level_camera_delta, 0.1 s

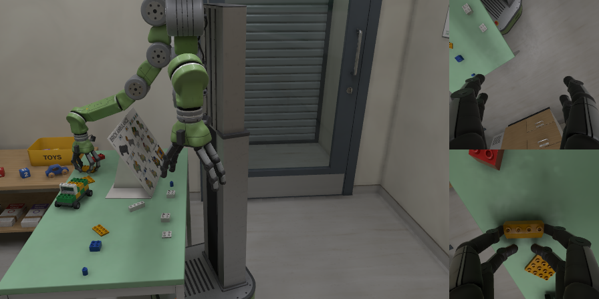R -643 767 1552, 1 100 0, 96 0 -27, 58, tips 18 -37 147, 18 37 147, -18 19 144, -18 -19 144. L -80 426 821, 0 100 0, 89 0 -47, 126, tips 18 74 147, 18 -74 147, -18 -74 147, -18 74 147. Base. Camera 1507, 0 40 92, 100 0 0

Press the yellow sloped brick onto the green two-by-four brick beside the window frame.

R500475489500500500485t500511498i500483497m500500500r500500500 L500500500500500500500 B500500500
